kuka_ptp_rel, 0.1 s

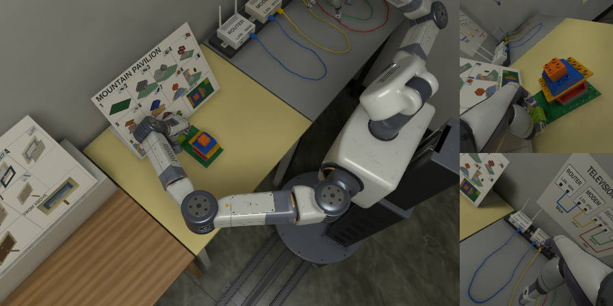R joints -4 81 41 127 85 -94 31, 401 -400 255, 0 0 -100, 100 0 0, 96, tips 15 -12 123, 21 106 124, 4 106 125, -13 107 122, -28 104 102. L joints 88 42 -98 69 128 -70 -77, 603 213 48, 0 2 -100, 9 100 2, 16, tips 15 -23 124, 15 -64 125, 7 -45 63, -10 -43 56, -22 -42 51. Torso joints 563. Base. Camera 148 585 1252, 21 -32 -92, -83 -56 0

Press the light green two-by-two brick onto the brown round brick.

L: PTP_REL {A1 -0.02, A2 -0.15, A3 0.03, A4 -0.13, A5 -0.02, A6 0.00, A7 0.04}
L: GRIP(1.5)
